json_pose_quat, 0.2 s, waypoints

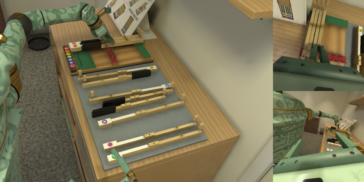R 395 -61 241, -41 91 -7, 83 41 38, 110. L 479 741 80, 59 15 -79, 25 -97 0, 11. Base. Camera 399 -382 814, 16 71 -69, 99 -12 10
{"right": {"position": [0.395, -0.061, 0.241], "rotation": [0.489, -0.269, -0.681, -0.474], "gripper": 0.110}, "left": {"position": [0.479, 0.741, 0.080], "rotation": [0.041, -0.939, -0.119, -0.319], "gripper": 0.011}, "base": [0.000, 0.000, 0.000]}

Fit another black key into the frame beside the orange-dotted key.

{"right": {"position": [0.395, -0.062, 0.241]}, "left": {"rotation": [0.042, -0.939, -0.120, -0.318], "gripper": 0.000}}
